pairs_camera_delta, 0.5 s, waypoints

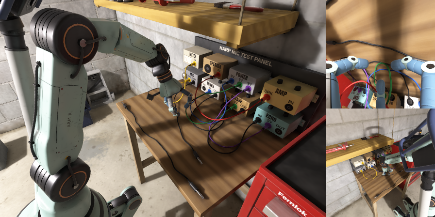R 73 12 765, 41 84 35, 30 -49 82, 46, tips 0 -34 134, 26 15 133, -26 15 133. Base. Camera 535, -6 -80 -60

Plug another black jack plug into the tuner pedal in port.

position x=+22 y=+67 z=-74 rotation rx=-26.5 ry=-38.1 rz=-7.4 grip=-16 thumb thumb_x=+0 thumb_y=+5 thumb_z=-2 index index_x=-8 index_y=-5 index_z=+0 middle middle_x=+9 middle_y=-5 middle_z=+0 | base forward=+0 left=+0 turn_left=+0.0
